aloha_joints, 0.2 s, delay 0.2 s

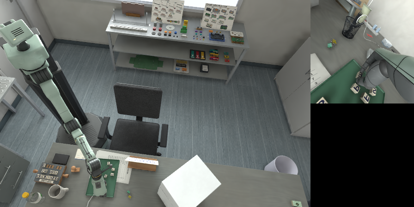R joints -2 39 59 -17 -64 28, 829 -12 29, 0 0 -100, 92 -40 0, 7, tips 19 37 149, 21 73 150, 8 53 87, -13 48 77. Torso joints 578. Base. Camera 1165 103 1500, -43 35 -84, 57 82 5
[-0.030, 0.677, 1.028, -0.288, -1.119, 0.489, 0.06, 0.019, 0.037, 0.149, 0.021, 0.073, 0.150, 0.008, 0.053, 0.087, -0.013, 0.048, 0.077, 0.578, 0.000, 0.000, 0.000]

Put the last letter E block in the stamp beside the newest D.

[-0.030, 0.677, 1.036, -0.287, -1.126, 0.486, 0.00, 0.020, 0.050, 0.145, 0.023, 0.060, 0.146, 0.008, 0.053, 0.082, -0.013, 0.048, 0.073, 0.578, 0.000, 0.000, 0.000]
